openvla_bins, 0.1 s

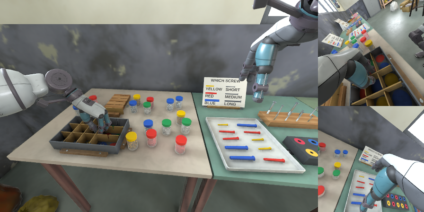R 269 -62 367, 0 84 55, 32 -52 79, 119, tips 21 -14 152, 30 130 154, 6 130 155. L -275 111 582, -1 85 53, -100 -3 4, 2, tips 21 -45 153, 34 -67 155, 9 -68 154. Camera 455, 0 -84 -55

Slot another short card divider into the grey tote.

128 128 128 128 128 128 255 128 128 128 128 128 128 128 128 128 128 122 124 128 128 128 18 128 131 127 128 124 127 128 124 127
